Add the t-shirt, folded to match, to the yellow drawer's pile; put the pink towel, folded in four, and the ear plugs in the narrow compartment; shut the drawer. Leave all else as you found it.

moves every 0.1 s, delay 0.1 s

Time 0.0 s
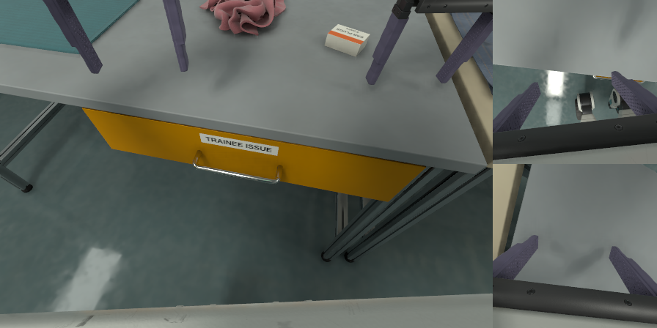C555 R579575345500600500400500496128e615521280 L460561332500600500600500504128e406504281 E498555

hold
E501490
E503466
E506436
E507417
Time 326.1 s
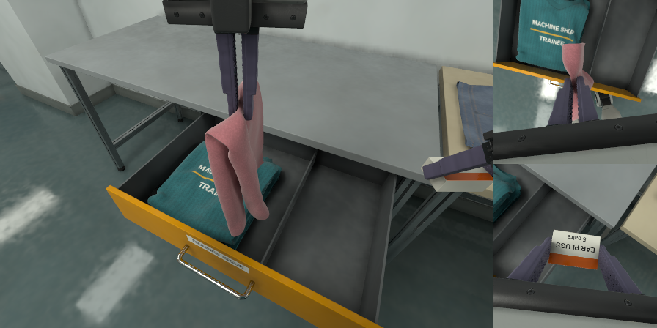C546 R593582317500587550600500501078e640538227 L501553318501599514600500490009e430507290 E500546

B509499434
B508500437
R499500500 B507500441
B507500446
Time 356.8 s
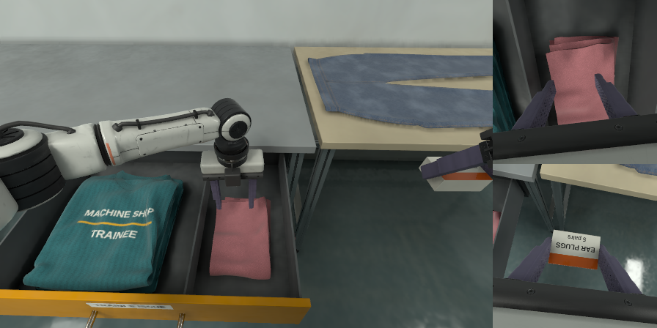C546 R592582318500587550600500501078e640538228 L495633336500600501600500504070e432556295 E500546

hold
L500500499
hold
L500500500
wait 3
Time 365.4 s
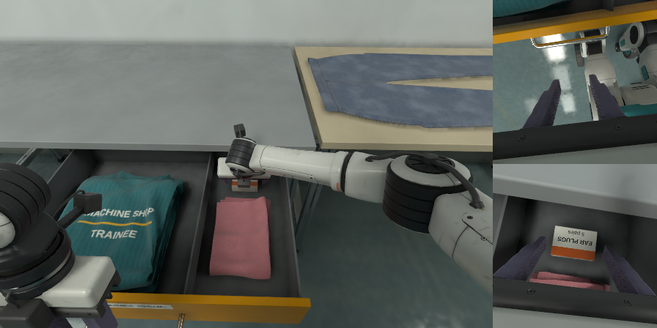C546 R502645367501586550600500498102e561564294 L447613258500597474600500498052e374547257 E500546

R502479488e514485504
R505476486
R506474484
R507472483
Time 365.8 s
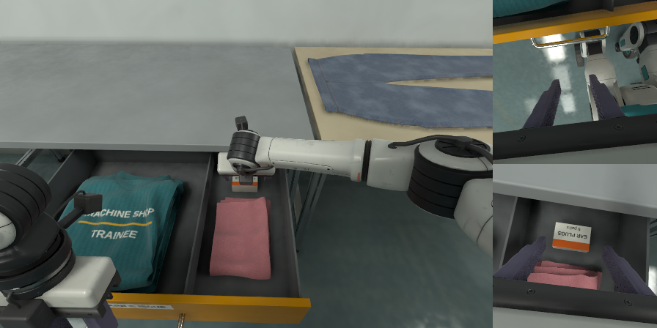C546 R503635361501586550600500498102e569558296 L447614258500597474600500498052e374547257 E500546

R507471482
R508471482
R509472482
R512473481
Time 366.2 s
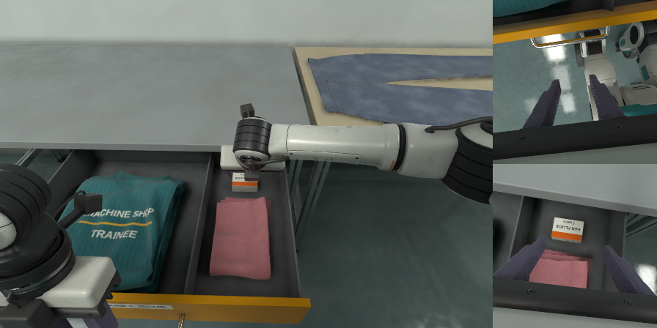C546 R507622353501586551600500498102e577552296 L447613258500597474600500498052e374547257 E500546

R518475481
R524477480498500500500
R530479479497500500500
R534481479497500499500
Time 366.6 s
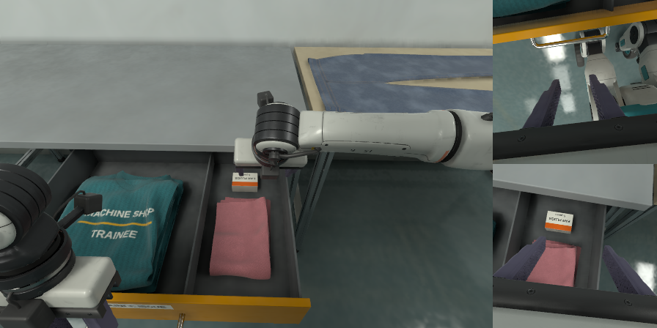C546 R517612344500587549600501498102e589547293 L447613258500597474600500498052e374547257 E500546

R538483478497501499500e537485485
R540483478497501500500
R541483478497500500500
R541483479497500500500
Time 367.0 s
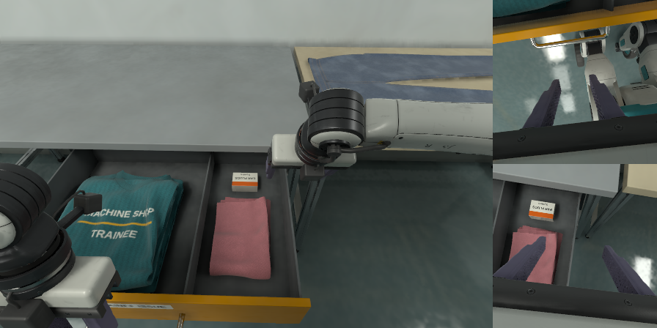C546 R534604335500589546600501498102e606541285 L447613258500597474600500498052e374547257 E500546

R541484479496500499500
R541484478
R541484478497500500500
R541483478497500500500
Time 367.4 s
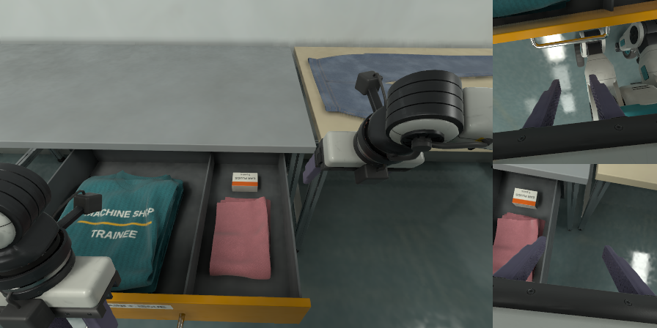C546 R552596325500590543600500498102e622538271 L447613258500597474600500498052e374547257 E500546

R540483478497500500500
R539483479497501500500
R537485481497501499500
R533487483497500499500
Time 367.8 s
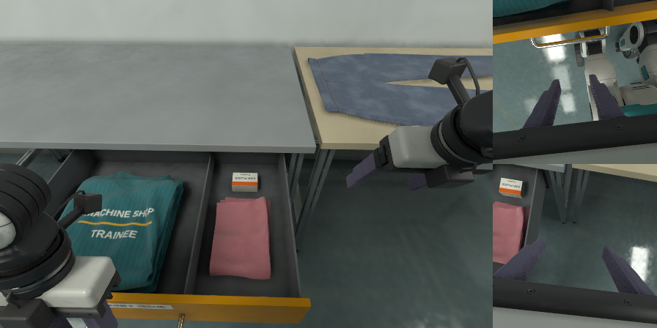C546 R569589316501592540600500498102e633537253 L447613258500597474600500498052e374547257 E500546

R525489487
R517493490498500500500
R510496495
R505498498
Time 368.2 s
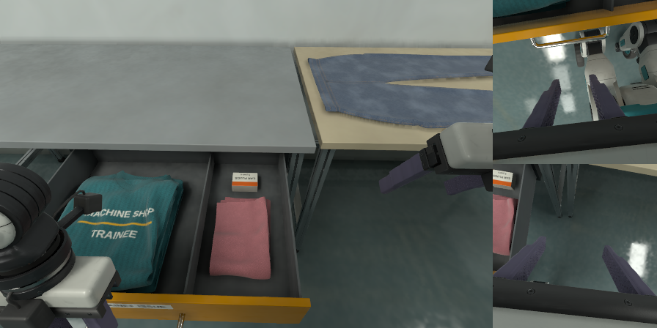C546 R577586312500593538600500498102e637537244 L447613258500597474600500498052e374547257 E500546

hold
R501500500
hold
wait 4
R499500501
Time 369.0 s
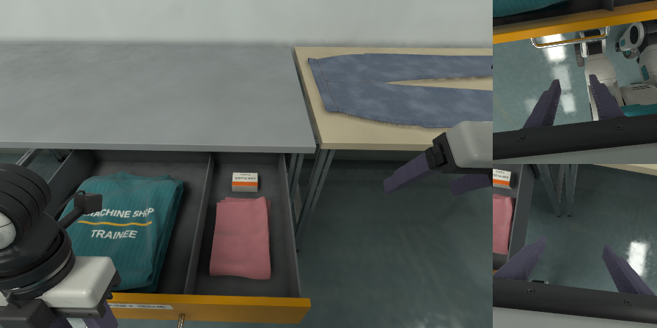C546 R578585311501593537600500498102e637537243 L447613258500597474600500498052e374547257 E500546

hold
hold
hold
L500501500
L500502500
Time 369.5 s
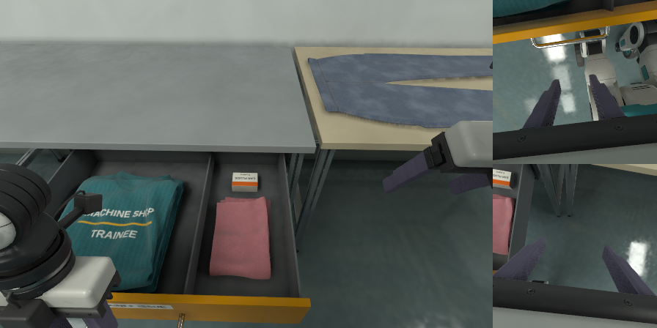C546 R577585312501593537600500498102e637537244 L447613258500597474600500498052e374547257 E500546

L500506500
L500510499
L500516500
L500521501
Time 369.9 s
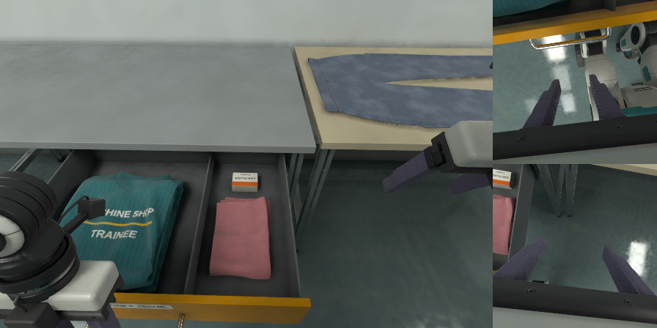C546 R577585312501593537600500498102e637537244 L447618258500597474600500498052e375549257 E500546

L500526500
L500528500e502507501
L500529501e503508502
L500529501
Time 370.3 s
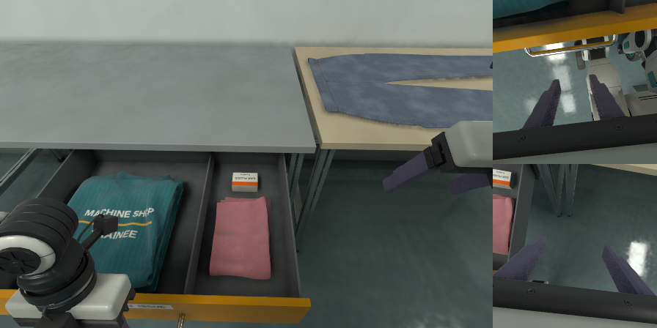C546 R577585312501593537600500498102e637537244 L447630259500596474600500498052e376553257 E500546

R500500500 L500528500
L500525501
L500522502
L500519501
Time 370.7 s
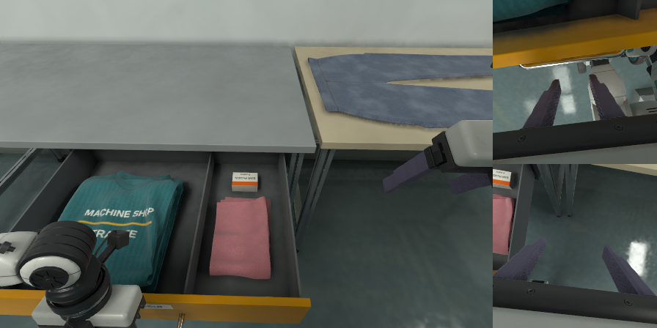C546 R577585312501593537600500498102e637537243 L447641259500596474600500498052e377558258 E500546

L500516501
L500513501
L500509501
L500506501
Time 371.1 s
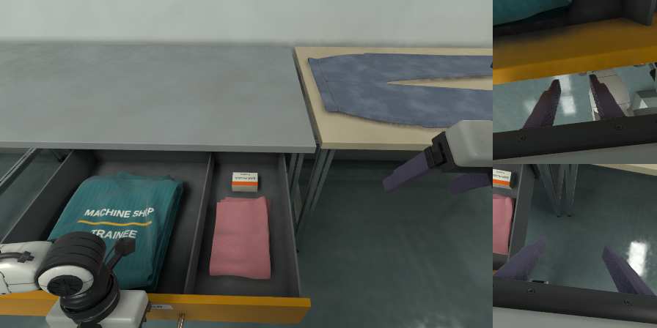C546 R577585312501593537600500498102e637537243 L447647259500596474600500498052e378561258 E500546

L500503501
hold
L500500500
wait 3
L500500501
L500500502
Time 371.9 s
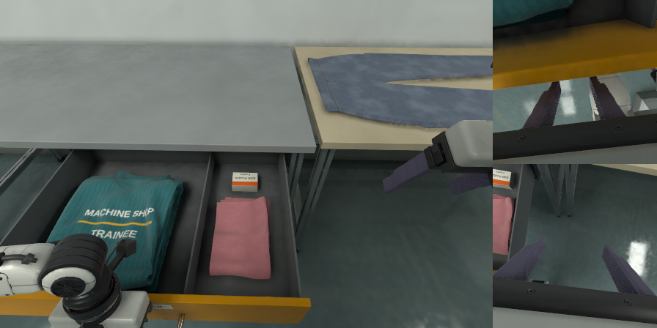C546 R577585312501593537600500498102e637537243 L447648260500597474600500498052e378561258 E500546

L500500504
L500500507501500500500
L501500509502500500500
L501501511502500500500
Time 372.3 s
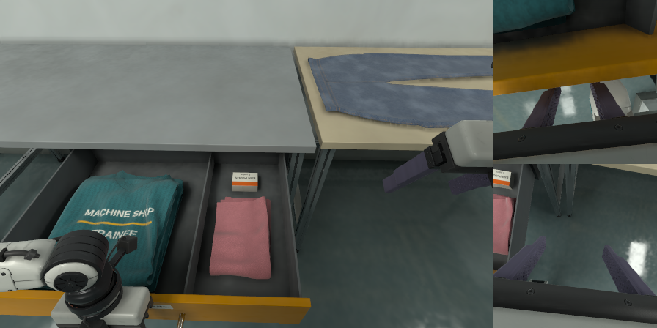C546 R577585312501593537600500498102e637537243 L447648262500597475600500498052e378561259 E500546

L500501514503500500500
L500501520504500500500
L500501523505500500500
L500502526506500500500
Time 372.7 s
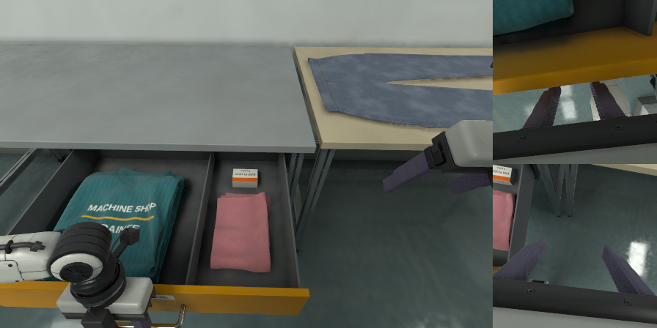C546 R577585312501593537600500498102e637537244 L447648268500598479600500498052e379561260 E500546

L501502528507500500500
L501502530507500500500e503498506
L500502532508500500500e503495507
L500502533508500500500e503497506
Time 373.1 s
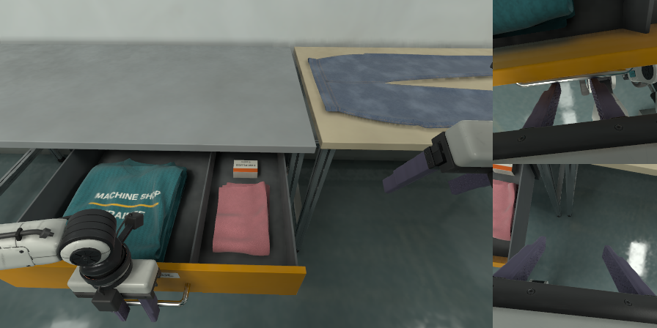C546 R577585312501593537600500498102e637537244 L447649280500599489600500498052e380560263 E500546

L500502533508500500500
L500502534508500500500
L500502534507500500500
L500502536507500500500
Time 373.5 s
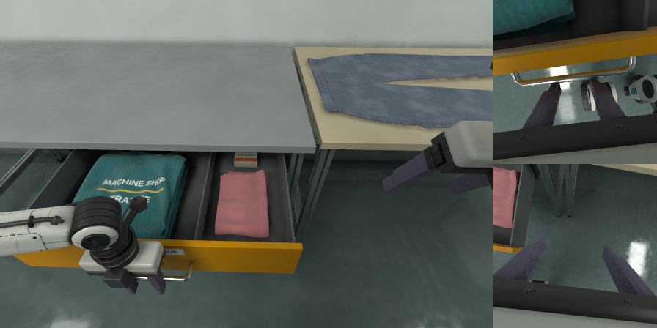C546 R577585312501593537600500498102e637537244 L448650293500600499600500498052e382560265 E500546

L500502536507500500500
L500501536507500499500
L500501536507500499500
L500501536507500500500
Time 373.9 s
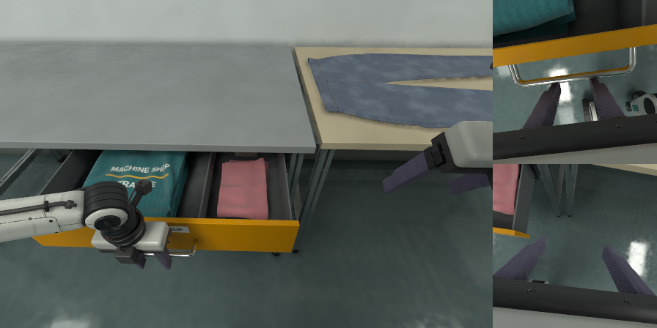C546 R577585312501593537600500498102e637537244 L448650307501600508600500498052e384561268 E500546

L500501536507500500500e508499510
L500501536507500500500
L500501535506500500500
L500501534506500500500
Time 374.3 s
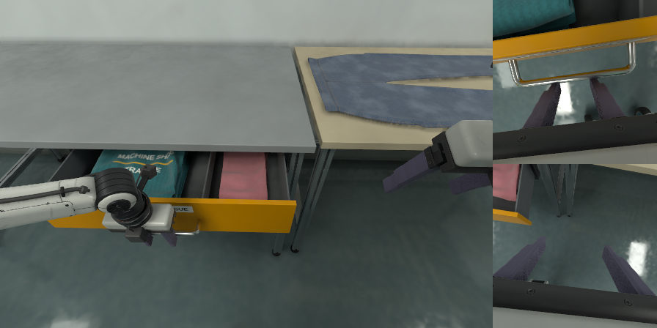C546 R577585312501593537600500498102e637537244 L448650323500598517600500498052e388561271 E500546

L500500533506500500500
L500500532506500500500
L500500531505500500500
L500500531505500500500
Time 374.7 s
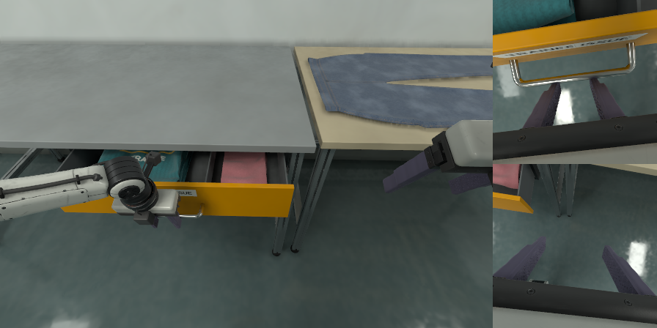C546 R577585312501593537600500498102e637537244 L448651334500597524600500498052e391562275 E500546

L500500530505500500500e510499509
L500500530505500500500
L500500530505500500500
L500500528504500500500
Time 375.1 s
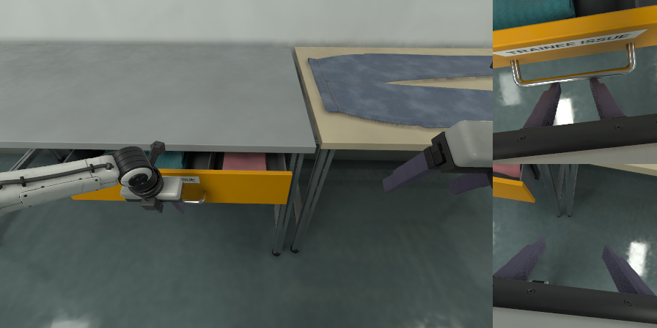C546 R577585312501593537600500498102e637537244 L449651347501595530600500498052e396563278 E500546

L500500525504500500500
L500500522
L500499518502500500500
L500499515502500500500
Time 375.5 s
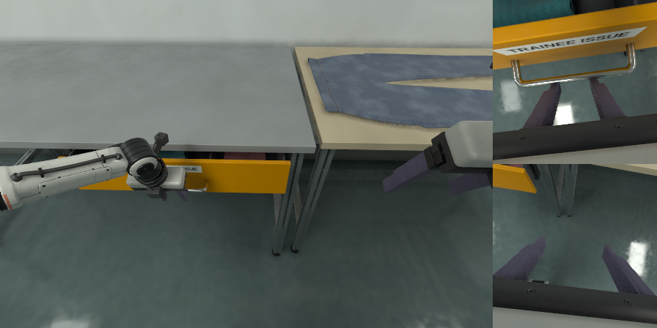C546 R577585312501593537600500498102e637537243 L449651356501594533600500498052e400564281 E500546

L500499512502500500500
L500499511
L500499510
L500499509501500500500
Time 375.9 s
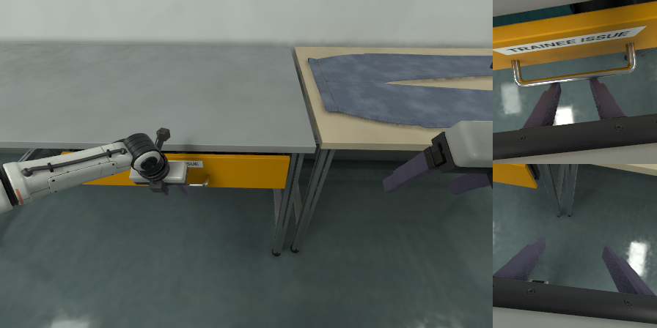C546 R577585312501593537600500498102e637537243 L449651360501594534600500498052e403564282 E500546

L500499508
L500499506
L500499505501500500500
hold
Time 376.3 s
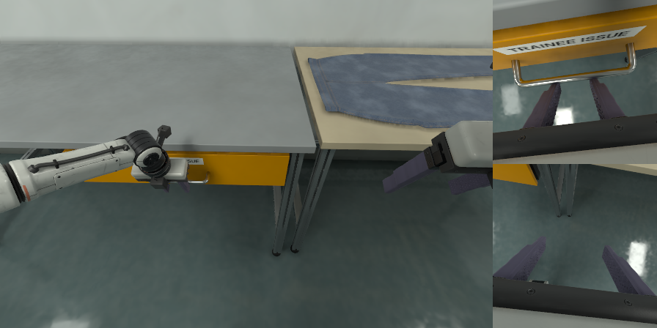C546 R577585312501593537600500498102e637537243 L449651363501594535600500498052e404565283 E500546

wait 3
L500499502
hold
L500499503
L500499503
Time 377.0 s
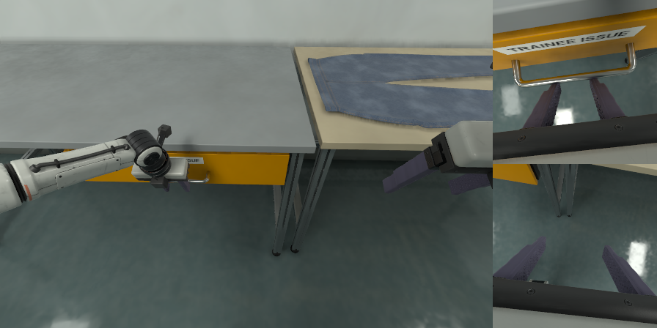C546 R577585312501593537600500498102e637537243 L449651363501594535600500498052e405565283 E500546

L500499504
L500499504
L500499504
L500499504
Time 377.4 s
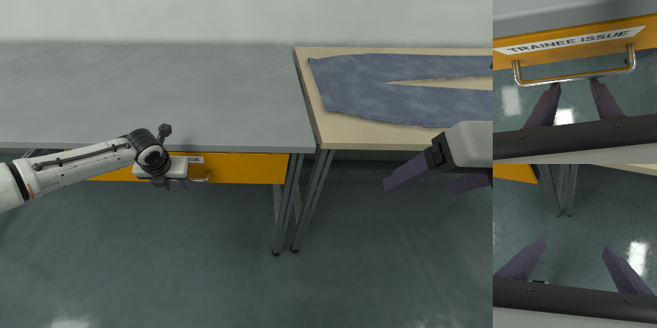C546 R577585312501593537600500498102e637537243 L449651364501594535600500498052e405565284 E500546

L500499504
L500499504
L499499505
hold
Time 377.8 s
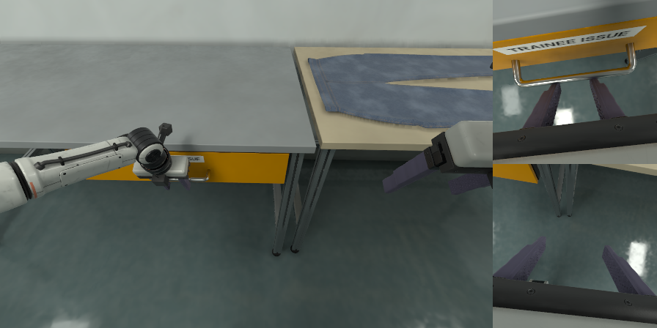C546 R577585312501593537600500498102e637537244 L449651365501594534600500498052e406565284 E500546

L499499506
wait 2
L500499505
hold
L499499502e499496501
L499498499
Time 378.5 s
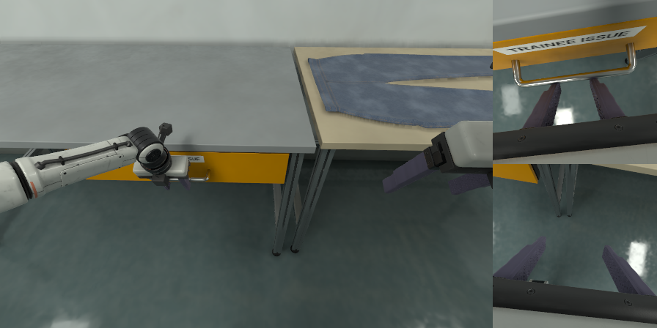C546 R577585312501593537600500498102e637537244 L449651365501594535600500498052e406565284 E500546

L499497494
L500497488501500500503
L499497483
L497496481499500501507
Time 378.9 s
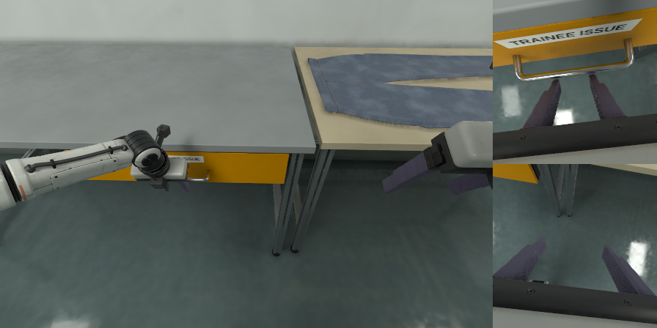C546 R577586312501593537600500498102e637537243 L449650361501593536600500498052e401564282 E500546

L495492479498500500500
L492487478498500500505
L489482476497500500500
L487480475496500500506
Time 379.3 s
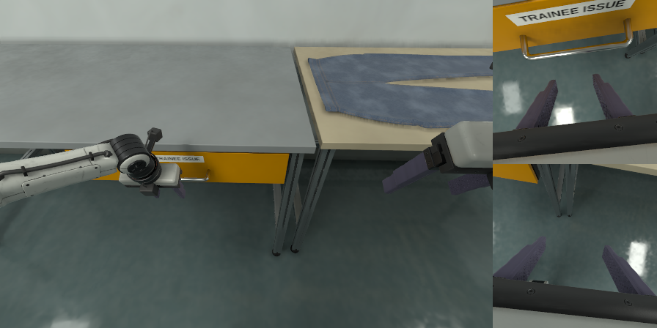C546 R577586312501593537600500498102e637537243 L445644351500594534600500498064e394560277 E500546

L485478474496500500500
L484476474496500500505e479482485
L484475474496500500500
L484475474495500500506
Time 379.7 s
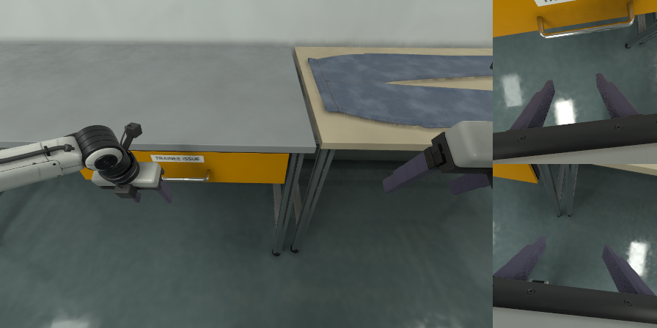C546 R577585311501593537600500498102e637537243 L438634339501596529600500498075e384553270 E500546

L485474474495500500500
L486473475496500500505
L486472476496500501500
L487471477496500501504
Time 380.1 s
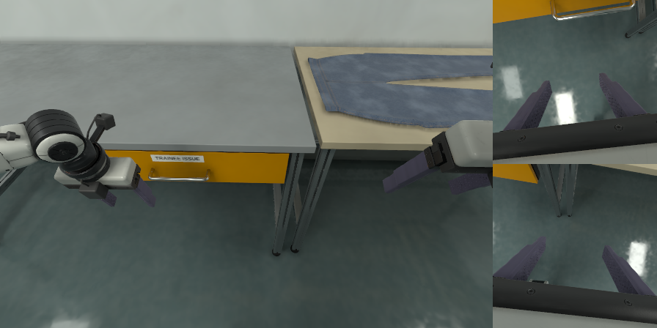C546 R577585312501593537600500498102e637537243 L432622328500597524600500498086e377548262 E500546

L488470478496500500500
L489470478496500500505
L489469479496500500500
L489469480496500500505
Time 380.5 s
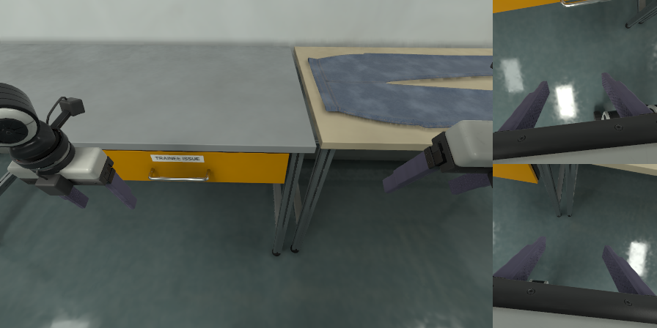C546 R577585312501593537600500498102e637537243 L426607317500598518600500498100e373543254 E500546

L490472481496500500500
L492476483497500500500
L494482487497500500500
L495487491
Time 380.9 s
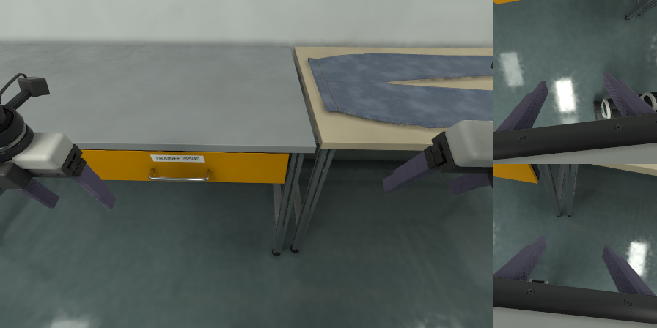C546 R577585312501593537600500498102e637537244 L423598311500599515600500498100e370540249 E500546

L497492495
hold
hold
L500500500
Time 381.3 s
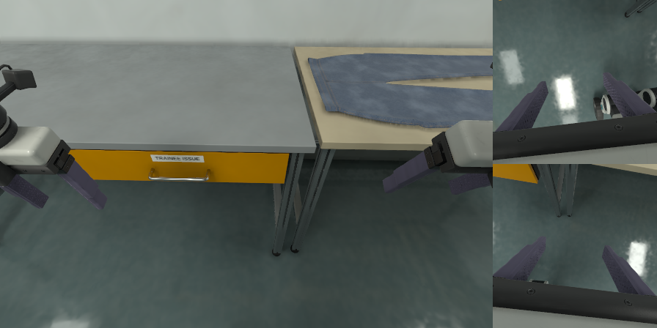C546 R577585312501593537600500498102e637537243 L423595310500599514600500498100e370540248 E500546

hold
hold
hold
hold
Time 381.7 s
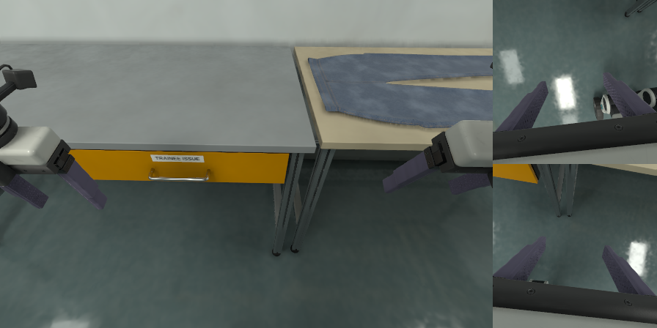C546 R577585312501593537600500498102e637537243 L423595310500599514600500498100e370540248 E500546

hold
hold
hold
hold
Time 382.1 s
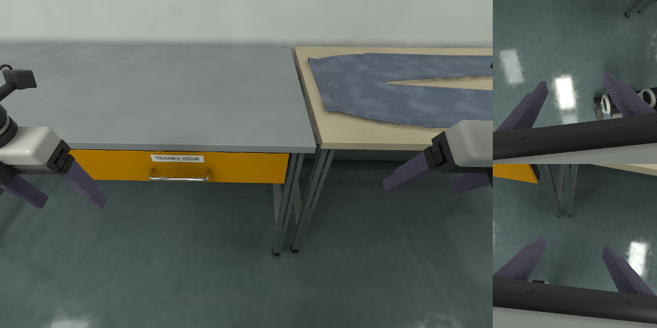C546 R577585312501593537600500498102e637537243 L423595310500599514600500498100e370540248 E500546

done
